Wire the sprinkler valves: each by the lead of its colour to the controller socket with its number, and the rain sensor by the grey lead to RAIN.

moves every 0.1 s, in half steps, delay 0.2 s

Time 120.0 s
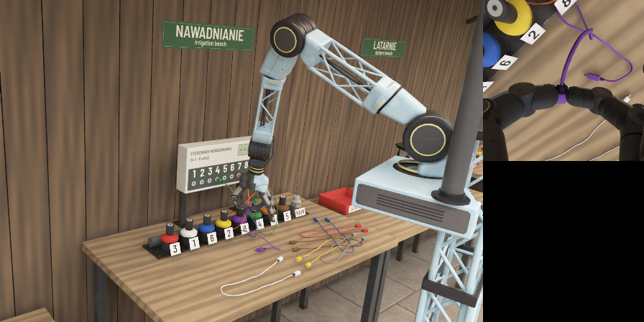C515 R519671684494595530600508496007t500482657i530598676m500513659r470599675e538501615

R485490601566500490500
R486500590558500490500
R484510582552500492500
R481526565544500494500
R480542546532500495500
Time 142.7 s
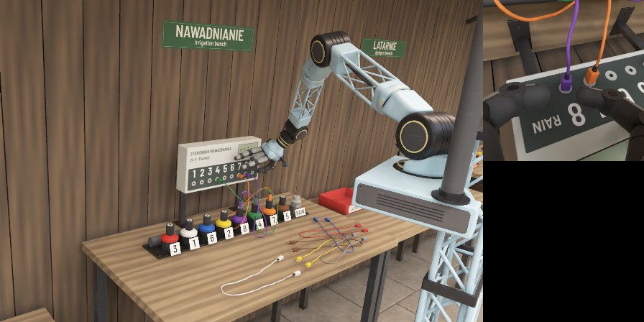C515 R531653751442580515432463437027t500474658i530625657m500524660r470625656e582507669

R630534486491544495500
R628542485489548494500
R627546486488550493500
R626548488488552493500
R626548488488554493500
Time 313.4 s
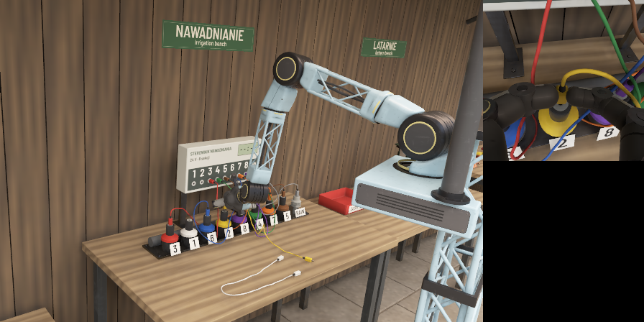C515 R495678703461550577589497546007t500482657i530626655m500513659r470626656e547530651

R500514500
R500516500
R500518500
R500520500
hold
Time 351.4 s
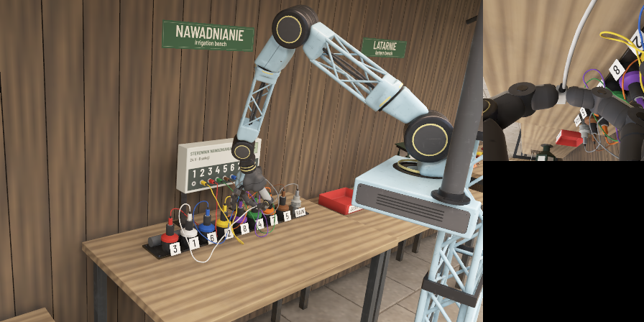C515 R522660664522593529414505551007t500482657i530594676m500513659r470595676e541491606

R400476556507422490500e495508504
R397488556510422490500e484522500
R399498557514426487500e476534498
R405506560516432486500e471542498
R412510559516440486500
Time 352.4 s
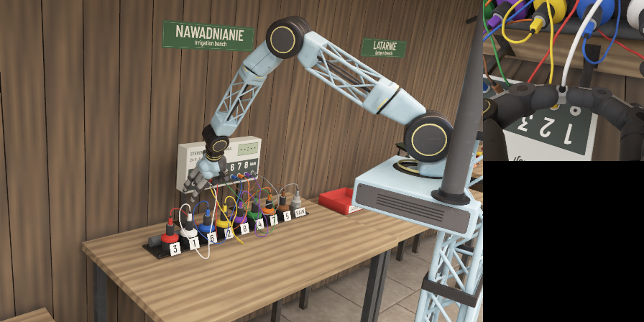C515 R475656692491584554423529443007t500482657i530594676m500513659r470595676e534506611

R482524522505490498500
R494510508
hold
hold
hold
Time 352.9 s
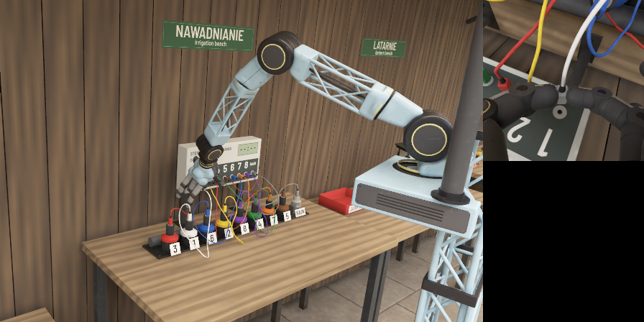C515 R469662698487581557432535435007t500482657i530594676m500513659r470595676e530514612

hold
R491494509498500499500
R484490517
R485490519498500499500
R492498511
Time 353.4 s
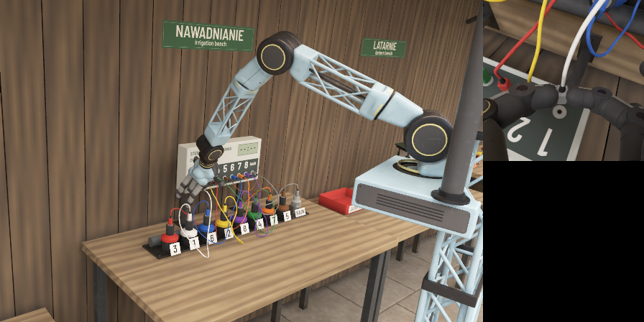C515 R468661699487581557432535435007t500482657i530594676m500513659r470595676e531514615

hold
hold
hold
hold
hold
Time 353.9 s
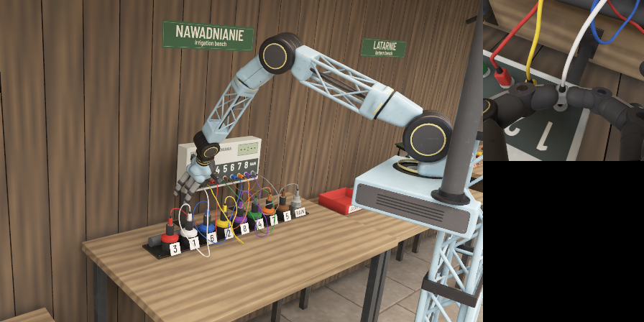C515 R466661701488582556432534435007t500482657i530594676m500513659r470595676e532514617

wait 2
R499500502
R497500505
R495500509
R493498510
R493498510
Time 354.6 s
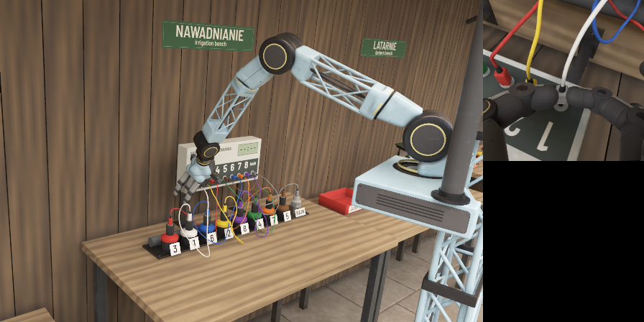C515 R465661702488582556432534435007t500482657i530594676m500513659r470595676e532515618

R490500510
R492502511
R491502513
R490500515
R489502517
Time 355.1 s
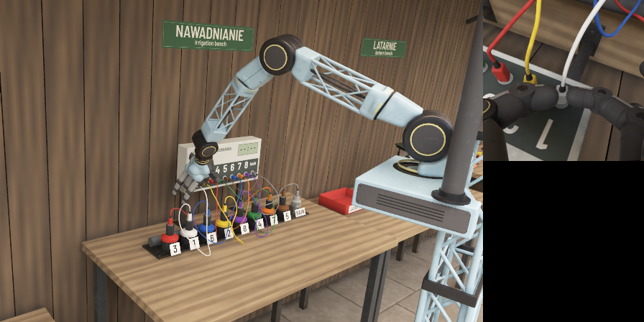C515 R464660703488582556432534435007t500482657i530594676m500513659r470595676e533516620

R492502514
hold
hold
R495500509t500512493m500479488
R500500504t500504498m500493497
R500500504t500499500m500499500
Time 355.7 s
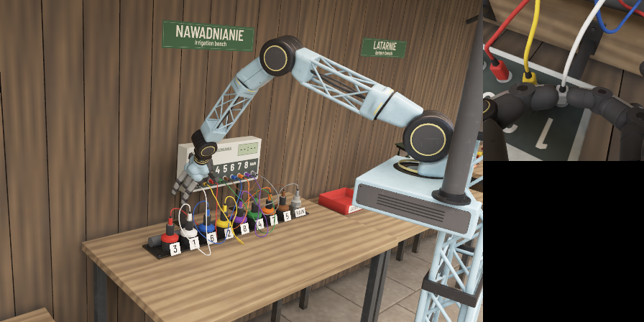C515 R463660704488582556432534435007t500483657i530594676m500513659r470595676e533516620

Rm500500501
Rt500499500m500500499
R500500504t500499500m500500499
R503498499t500496500i500502499m500502499r500502499
R503494495t500491501i500512494m500508500r500512494
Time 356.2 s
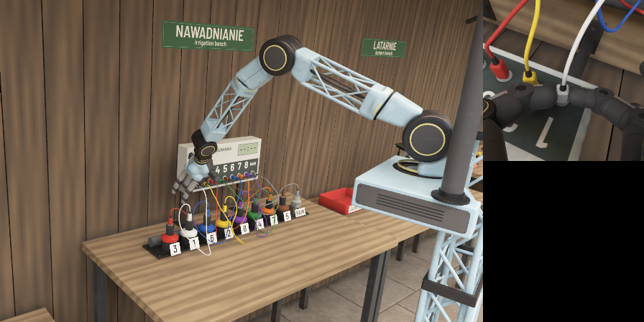C515 R463660704487582556432534435011t500481657i530594676m500515660r470595676e533516620

R504476484t500493501i500517491m500509500r500520489
R506456472t500497500i500521488m500506500r500520488
R515434456i500514491m500502500r500515489
R529424441t500500501i500512491r500510492
R543416428t500500501i500508494r500507494e535404444
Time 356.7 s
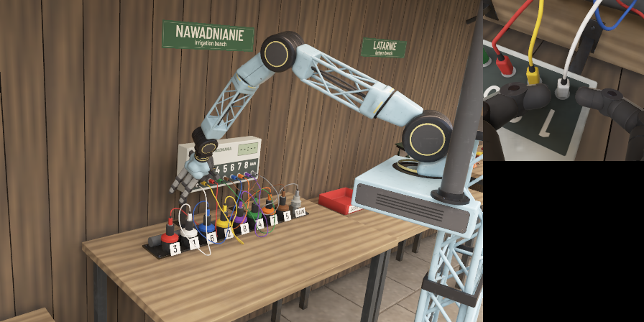C515 R464654700487582556432534435026t500474657i530615665m500524660r470616665e535508616

R556414421e542398438
R566414419i500502498e549398433
R567418420r500501499e551404434
R564430427i500503497e552418441
R554440436e550432454
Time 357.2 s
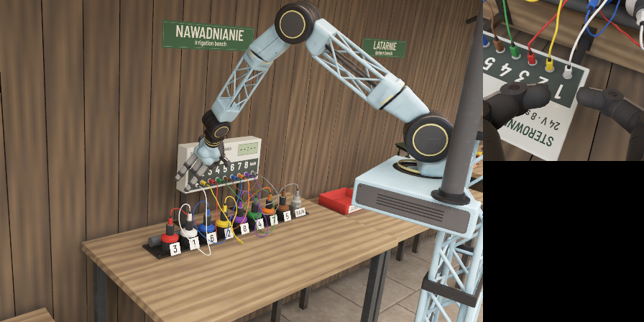C515 R477633682486582556432534435026t500474658i530622659m500524660r470624657e545483599

R545454449e545446467
R534462462
R520478479
hold
hold
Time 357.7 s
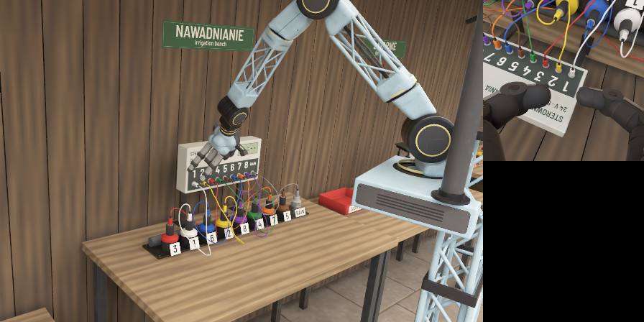C515 R489620668487582556432534435026t500474658i530622659m500524660r470625657e555470590

R500502500
hold
hold
hold
hold
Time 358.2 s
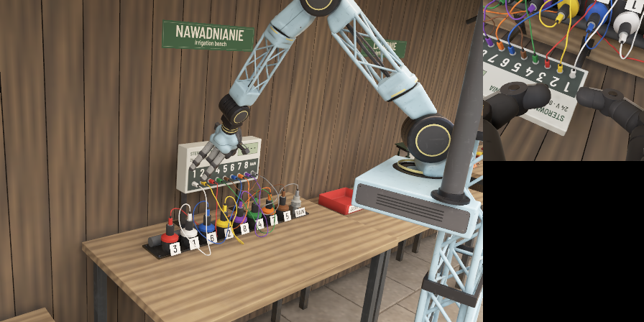C515 R489620668488582556432534435026t500474658i530622659m500524660r470625657e555470590

hold
hold
hold
hold
hold
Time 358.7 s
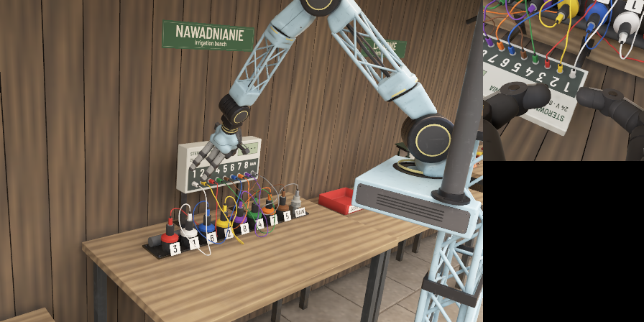C515 R489620668488582556432534435026t500474658i530622659m500524660r470625657e555470590

hold
hold
hold
hold
hold
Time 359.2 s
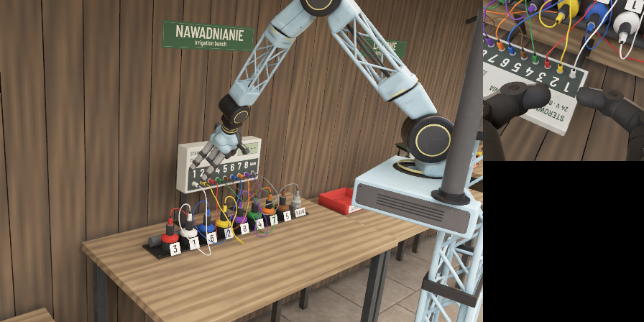C515 R489620668488582556432534435026t500474658i530622659m500524660r470625657e555470590

done
